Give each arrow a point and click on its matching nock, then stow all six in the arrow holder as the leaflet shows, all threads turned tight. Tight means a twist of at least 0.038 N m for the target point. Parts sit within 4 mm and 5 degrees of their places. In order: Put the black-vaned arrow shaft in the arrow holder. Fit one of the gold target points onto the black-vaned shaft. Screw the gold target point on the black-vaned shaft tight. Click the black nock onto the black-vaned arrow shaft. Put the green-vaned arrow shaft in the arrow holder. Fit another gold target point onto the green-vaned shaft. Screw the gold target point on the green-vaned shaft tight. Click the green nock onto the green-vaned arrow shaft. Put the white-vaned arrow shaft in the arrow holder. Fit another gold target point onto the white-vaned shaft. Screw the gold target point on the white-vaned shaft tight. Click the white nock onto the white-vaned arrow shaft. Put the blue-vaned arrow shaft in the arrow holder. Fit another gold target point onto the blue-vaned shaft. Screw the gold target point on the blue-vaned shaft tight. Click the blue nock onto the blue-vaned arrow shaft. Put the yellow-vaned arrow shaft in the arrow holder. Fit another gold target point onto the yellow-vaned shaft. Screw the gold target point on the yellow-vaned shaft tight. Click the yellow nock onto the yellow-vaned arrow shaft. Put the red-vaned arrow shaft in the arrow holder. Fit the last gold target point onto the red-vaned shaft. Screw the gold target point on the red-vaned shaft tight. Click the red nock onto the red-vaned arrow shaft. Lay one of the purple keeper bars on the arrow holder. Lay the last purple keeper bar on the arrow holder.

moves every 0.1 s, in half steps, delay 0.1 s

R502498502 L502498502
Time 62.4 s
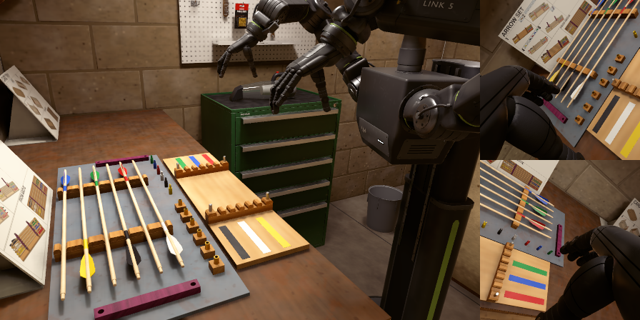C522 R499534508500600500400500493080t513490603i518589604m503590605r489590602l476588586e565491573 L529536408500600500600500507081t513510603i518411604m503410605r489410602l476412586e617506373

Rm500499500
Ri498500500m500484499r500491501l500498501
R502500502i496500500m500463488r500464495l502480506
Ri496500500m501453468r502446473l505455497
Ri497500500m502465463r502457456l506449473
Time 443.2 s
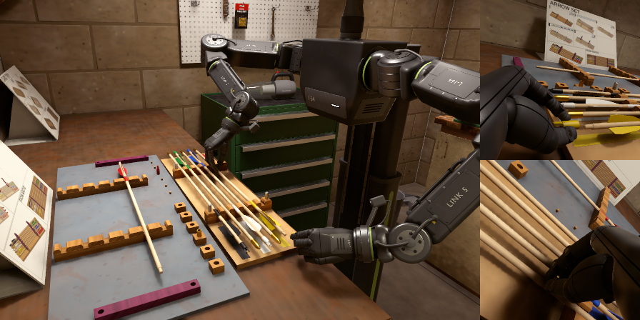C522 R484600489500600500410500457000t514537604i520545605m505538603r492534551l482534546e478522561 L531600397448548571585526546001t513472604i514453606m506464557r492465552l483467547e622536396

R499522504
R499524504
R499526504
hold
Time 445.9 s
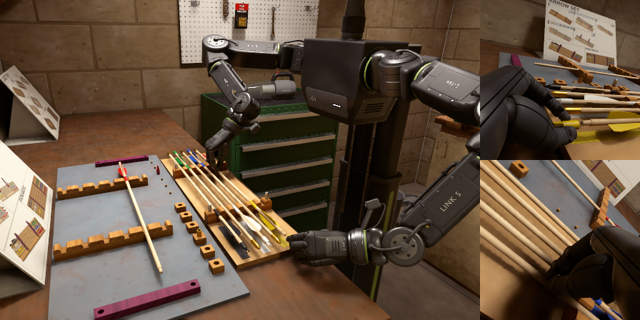C522 R485601489499600500410499457000t513538605i520545606m505538603r492534551l482534546e478523561 L529603399448548571585526546001t513472604i514453606m506464557r492465552l483467547e619537396

L493500503
L493502505
L491502506
L491504506e489496496
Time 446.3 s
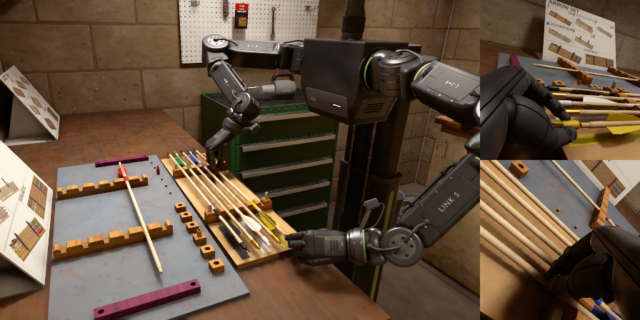C522 R485601489499600500410499457000t513538605i520545606m505538603r492534551l482534546e478523561 L529602399447547571585526546001t513472604i514453606m506464557r492465552l483467547e618537395

L491504506e491494498
L489504504e494498499
L491504504e491502498
L491504504e494502499
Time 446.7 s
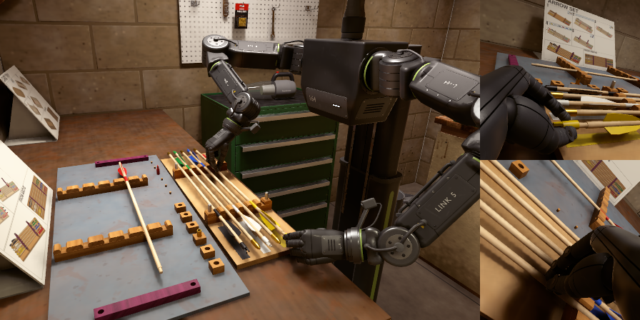C522 R485601489499600500410499457000t513538605i520545606m505538603r492534551l482534546e478523561 L528603400447547571585526546001t513472604i514453606m506464557r492465552l483467547e617537395

L491502504
L493502505
hold
L494500503
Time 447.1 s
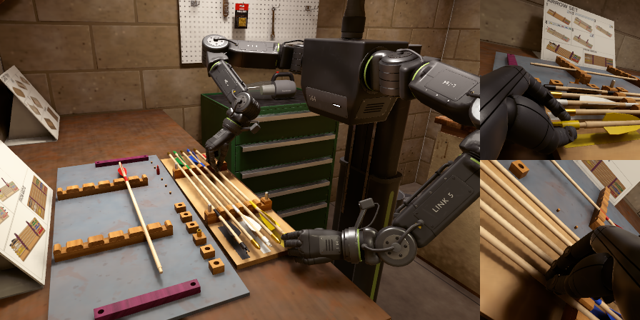C522 R485601489499600500410499457000t513538605i520545606m505538603r492534551l482534546e478523561 L527603401447547571585526546001t513472604i514453606m506464557r492465552l483467547e616537395

hold
hold
hold
L494502503
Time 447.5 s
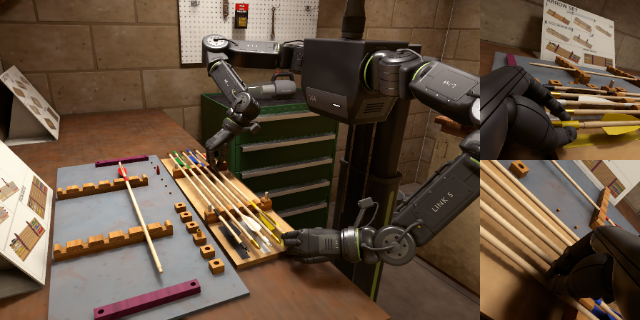C522 R485601489499600500410499457000t513538605i520545606m505538603r492534551l482534546e478523561 L527603401447547571585526546001t513472604i514453606m506464557r492465552l483467547e616537395

L495502505
L493502507
hold
L495500505
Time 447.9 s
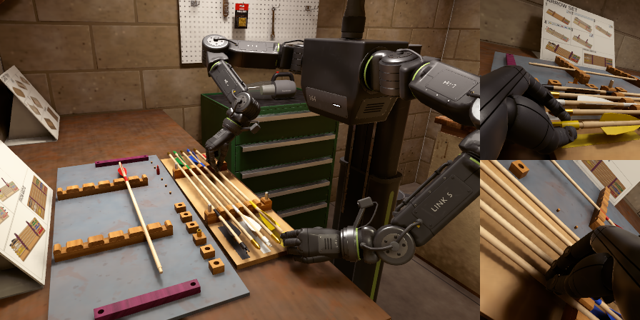C522 R485601489499600500410499457000t513538605i520545606m505538603r492534551l482534546e478523561 L527603402447547571585526546001t513472604i514453606m506464557r492465552l483467547e616537395

Lt501497500i500503499
Lt500499500i500501500
Lt500501500i500499500
Li500499500
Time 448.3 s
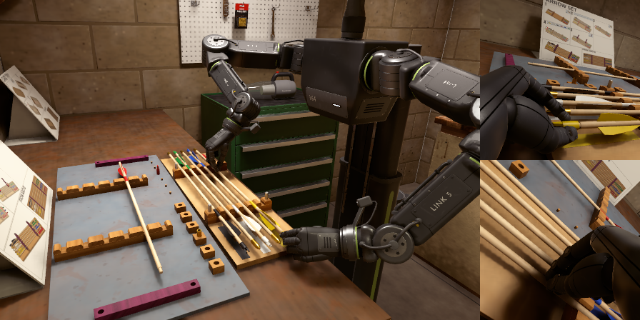C522 R485601489499600500410499457000t513538605i520545606m505538603r492534551l482534546e478523561 L526603402447547571585526546001t513472604i514453606m506464557r492465552l483467547e616537395

Lt500502500i500498500
L496502501t500502500i500498500
Li500498500
Li500496500m500500502r500500501l500500501
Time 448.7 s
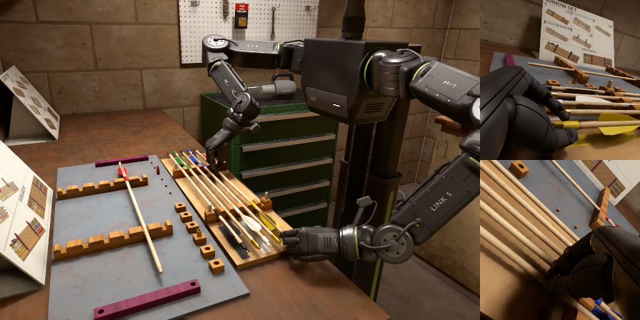C522 R485601489499600500410499457000t513538605i520545606m505538603r492534551l482534546e478523561 L526603402447547571585526546004t513474604i514451606m506464557r492465552l483467547e616537395

Lt500499500i499497500r500500502
hold
Lm500500502r500500502l500500501
Ll500500501
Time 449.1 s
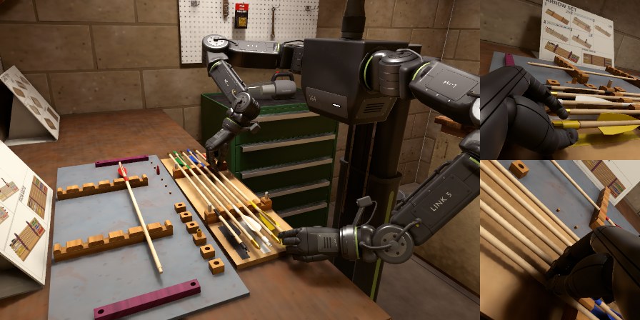C522 R485601489499600500410499457000t513538605i520545606m505538603r492534551l482534546e478523561 L527603402447547571585526546006t513474604i513448606m506464560r492465554l482467548e616537395

Lm500500502l500500501
L496500501m500500502r500501501l500500502
L496496499
L499490492
L503488485
L511492471
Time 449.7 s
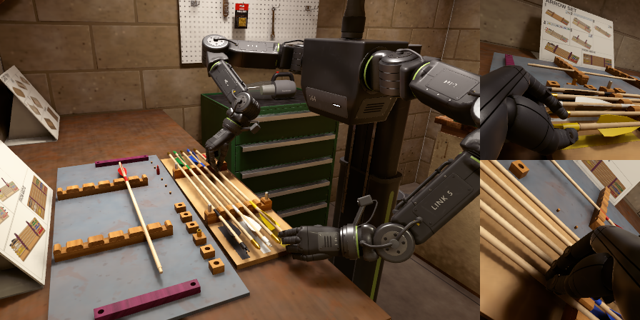C522 R485601489499600500410499457000t513538605i520545606m505538603r492534551l482534546e478523561 L527602402447547571585526546006t513474604i513447606m506464562r492466555l482467550e617537395

L516500464t499498500i500504500
L512508469t500495500i501507500
L506514480
L500512492t500495500i501507499
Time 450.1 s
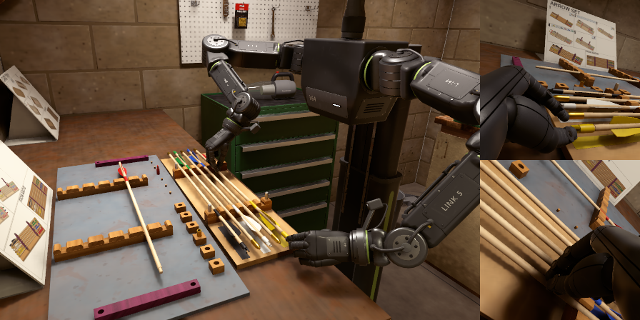C522 R485601489499600500410499457000t513538605i520545606m505538603r492534551l482534546e478523561 L529601397447547571585526546002t513472604i513450606m506464562r492466555l482467550e618536395

L496508499t500496500i501505499
L494506503t499496500
L493504507t500495500i500502500
L492502510t500495498i500505498m500500499l500500499
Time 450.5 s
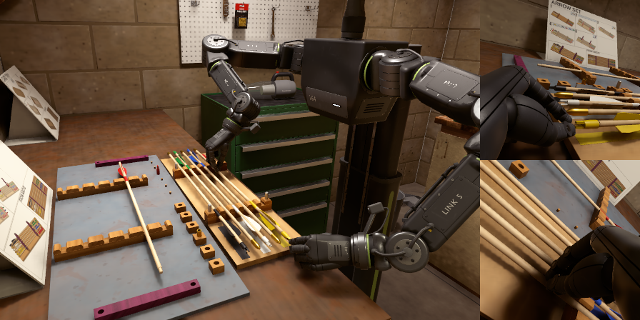C522 R485601489499600500410499457000t513538605i520545606m505538603r492534551l482534546e478523561 L530603396447547571585526546000t513467605i514456605m506464562r492466555l482467550e617537395

L490500512t501492497i501509497m500500497r500500498l500500498
L490500514t500495498i501507498
L488500514m500500497r500500497l501500498
L488498514t501493498i501507497m500500498l501500498
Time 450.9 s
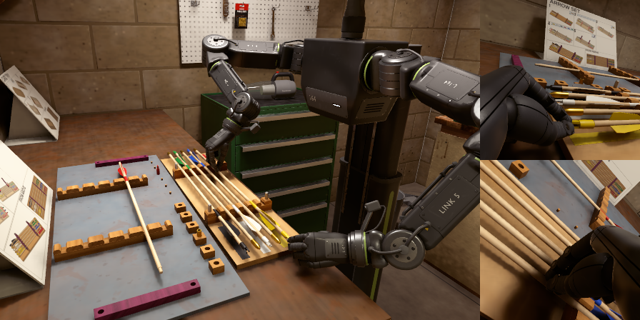C522 R485601489499600500410499457000t513538605i520545606m505538603r492534551l482534546e478523561 L529603398447547571585526546000t512466604i514457605m506464560r492466553l482467548e617537395

L487498517i501508497m500500498r500500498
R497528505 L485496519t501491497m500500498r500500498l500500498
L486498521m500500498
Lm500500498r500499498l500500498
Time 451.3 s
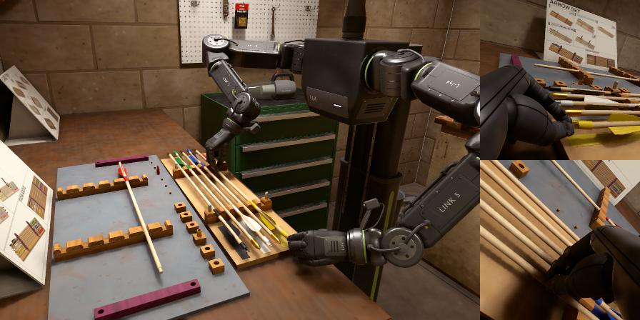C522 R485601489499600500410499457000t513538605i519545606m504537603r492534551l482534546e478523562 L529602399447547571585526546000t512464604i514460605m506464557r492466551l482467546e618537395

L487500519l500499499
Li501506498m500499498l500499499
Lr499499499l500499499
hold
Lt505497500i500501500m500500501r500500501l500500501
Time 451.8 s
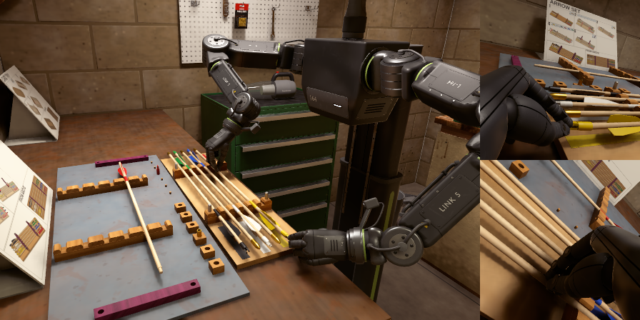C522 R485601489499600500410499457000t513538605i519545606m504537603r492534551l482534546e478523562 L528602399447547570585526547000t508464603i514460604m506463554r492465549l482466544e618536395

L490502514t505498500m500501504r500501503l500501502
L494502503t505498500i500499500m500501505r500501504l500501503
L499502494t505498500m500500505r500500504l501501503
L502500487i500499500r500500503l501500503
L503500485t505498500m500500502
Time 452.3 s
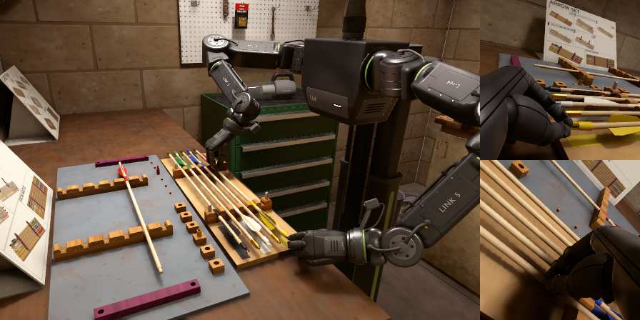C522 R485601489499600499410499457000t513539605i520546606m505537603r492534551l482534546e478523562 L529602398447547571585526546000t508465604i514460605m506464559r492466553l482467547e618537395

L503502485i499498501m500500502r500500501
R496520503 L498488488498500498500t504498500i499497501r500500501l500500501
R496504503 L487462496493500495500t504503500i499493501
R490484502t500503499i500498499 L467438506486498490500t504508500i499490500
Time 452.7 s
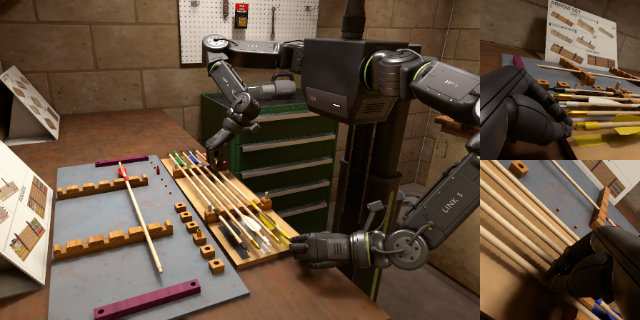C522 R485601489499600499410499457000t514539605i520546606m505537603r492534551l482534546e478523562 L530602396447547571585526546000t509466604i514459605m506463562r492466555l482467549e618537395

R483464497500500500500t500499500i500499500 L443428519477496486500t504509500i499489500
R470450489498500502500t500498500i500501500m500500499 L418436532470492483500
R458444482497500505500t499492500i500506500m500508501r500500502l500500501e505462503 L400454541464490482500t500503500
R440454473497500507500t498488500i500510500m500514502r500499502l500499502 L387476546462488481500
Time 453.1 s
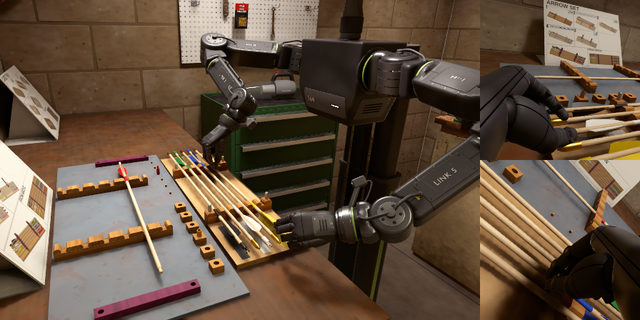C522 R482596488500600500410500457000t514537605i520546606m505538603r492534551l482534546e478520563 L521592398450558564586524545006t513474605i513448605m506463562r492466555l482467550e622533396

R422472466497500507500t498489500i500507500r500499502l500499502 L379490547460488481500
R411488462497500507500i500503500m501508501r500500502l500499502 L377496548460488481500
R409498460495500507500r500500502e500506478 L377498548460488481500e368476492
R411502462496500509500l500500501 L377500550461490479500e356470503
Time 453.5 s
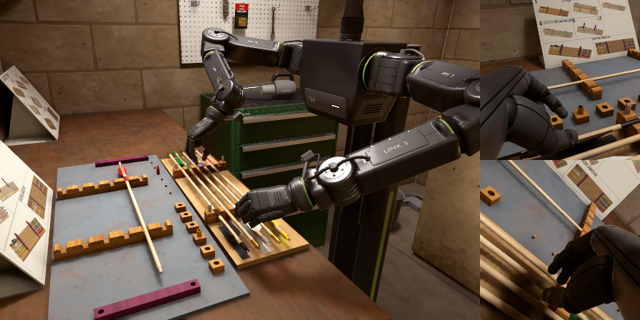C522 R470591483496600499410496457014t513526605i520554606m505552605r492534554l482533549e479517562 L502590404454576547586525545007t512475604i513446605m506463562r492466555l482467550e608531393

R413504461496500509500m500501500l500500501 L379502551461490477500e346468515
R413506461496500509500 L379502551461492477500e337460531
R411506462496502509500 L379502551461492477500e334462548
R411508462494502509500 L379502549463494476500e335470564
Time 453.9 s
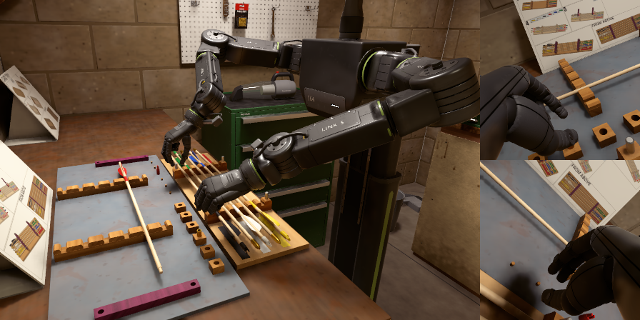C522 R455591475493600497410492457016t513525605i520554606m505553605r492534555l482533550e479518557 L481591411462589526587524544007t512475605i513446605m506463562r492466555l482467550e584525395

R411506460494500509500 L379504551463494474500e345486576
R411506462494500509500 L381504549465494474500e348494592
R413504461496500509500 L381504551465494474500e355512605
R429504469 L403504545472496479500e388518594
